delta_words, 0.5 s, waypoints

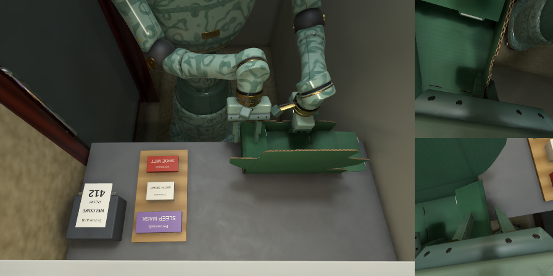R 95 664 323, 1 89 -45, -100 0 -1, 49. L 250 723 383, -1 100 0, 0 0 100, 3. Base. Camera 1597, -2 90 44, 100 2 0

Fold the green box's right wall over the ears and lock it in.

R right 2 down 43 near 16 tipnear 3 tipleft 1 close 19 L right 1 down 1 tipaway 0 close 3 B500500500
